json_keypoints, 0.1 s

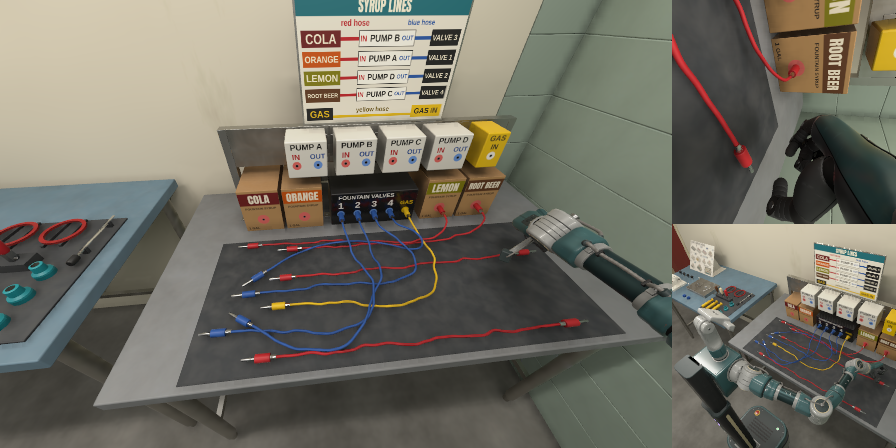R 569 -625 72, 3 -71 -70, 100 4 1, 16, tips 17 25 106, 17 69 108, 7 44 74, -10 40 66, -21 39 59. Base. Head -6 41. Camera 135 -13 565, 75 -8 -66, -10 -99 0
{"arm": {"points": [565.2, -539.6, 156.8, 551.1, -625.5, 72.2, 587.4, -624.1, 72.5], "thumb": [16.7, 25.1, 106.3], "index": [17.0, 69.2, 107.7], "middle": [6.5, 43.7, 74.1], "ring": [-10.2, 40.1, 65.8], "little": [-21.3, 39.0, 59.2]}, "base": [0.0, 0.0, 0.000], "head": [-0.104, 0.716]}

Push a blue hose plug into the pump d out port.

{"arm": {"points": [571.5, -545.4, 120.3, 559.3, -631.5, 35.5, 596.2, -630.4, 37.1], "thumb": [17.4, 24.7, 106.2], "index": [16.7, 69.4, 107.9], "middle": [6.6, 43.9, 73.6], "ring": [-10.2, 40.1, 65.4], "little": [-21.0, 38.9, 58.8]}, "base": [-0.1, 0.0, 0.000], "head": [-0.104, 0.717]}
